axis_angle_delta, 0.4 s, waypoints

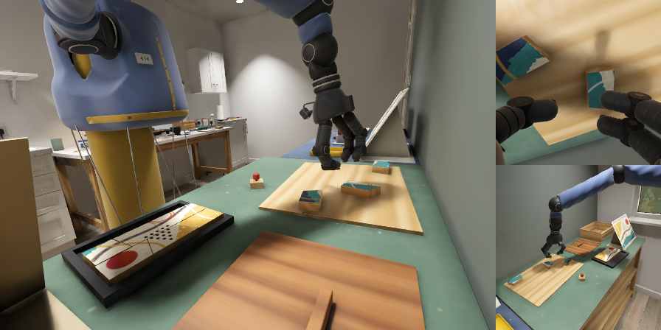R 905 -198 92, 22 1 -98, 45 89 11, 44, tips 0 -34 159, 15 33 160, -15 32 160. Camera 929 -768 242, -43 87 -25, 90 42 -7

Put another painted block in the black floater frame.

position: 3.6 3.3 -3.0; rotation: -0.10 0.81 0.58 15.8; gripper: 4.4; thumb: 0.0 0.0 0.0; index: 0.0 0.0 0.0; middle: 0.0 0.0 0.0
